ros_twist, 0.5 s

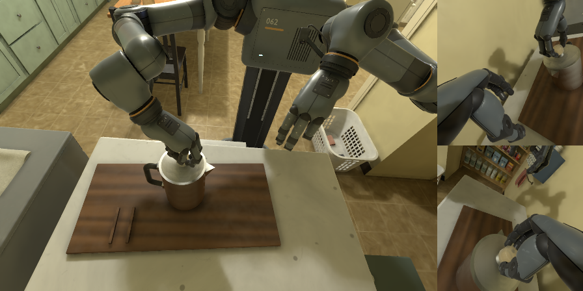R 568 -251 218, -1 0 -100, 24 97 -1, 27, tips 17 24 123, 25 67 124, 6 67 124, -13 41 57. L 523 -11 311, 1 -1 -100, -90 43 -2, 60, tips 17 -8 123, 27 -85 125, 6 -85 124, -13 -40 66. Base. Camera 859 -153 648, -62 -3 -79, -14 99 8

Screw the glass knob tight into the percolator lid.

right_twist: {linear: {x: -0.001, y: 0.003, z: -0.010}, angular: {x: -0.02, y: 0.00, z: -1.76}}
right_gripper: {position: 0.011}
right_thumb: {thumb_x: 0.002, thumb_y: 0.009, thumb_z: -0.001}
right_index: {index_x: -0.002, index_y: -0.005, index_z: -0.001}
right_middle: {middle_x: 0.000, middle_y: -0.005, middle_z: -0.002}
right_ring: {ring_x: 0.000, ring_y: 0.002, ring_z: -0.001}
left_twist: {linear: {x: 0.000, y: 0.000, z: 0.000}, angular: {x: 0.00, y: 0.00, z: 0.00}}
left_gripper: {position: 0.060}
left_thumb: {thumb_x: 0.000, thumb_y: 0.000, thumb_z: 0.000}
left_index: {index_x: 0.000, index_y: 0.000, index_z: 0.000}
left_middle: {middle_x: 0.000, middle_y: 0.000, middle_z: 0.000}
left_ring: {ring_x: 0.000, ring_y: 0.000, ring_z: 0.000}
cmd_vel: {linear: {x: 0.000, y: 0.000}, angular: {z: 0.000}}
